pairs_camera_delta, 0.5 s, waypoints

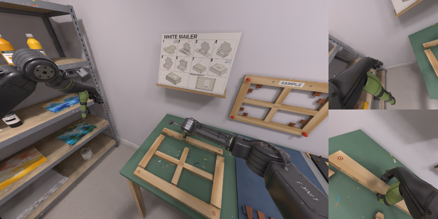R 144 190 737, -4 84 54, 42 -48 77, 35, tips 15 22 124, 24 72 125, 6 71 126, -10 43 56, -22 42 51. L -307 -7 476, 0 83 55, -5 55 -83, 96, tips 15 12 123, 21 -106 124, 4 -106 125, -13 -107 122, -28 -104 102. Base. Camera 590, 0 -84 -54

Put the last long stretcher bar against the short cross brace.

R: position x=+0 y=+10 z=+7 grip=-15 thumb thumb_x=+1 thumb_y=+22 thumb_z=-6 index index_x=-1 index_y=-10 index_z=-2 middle middle_x=+0 middle_y=-12 middle_z=-4 ring ring_x=+0 ring_y=-1 ring_z=+0 little little_x=+0 little_y=+0 little_z=+0 | L: position x=+0 y=+0 z=+0 rotation rx=+0.0 ry=-0.1 rz=+0.1 | base forward=+0 left=+0 turn_left=+0.0
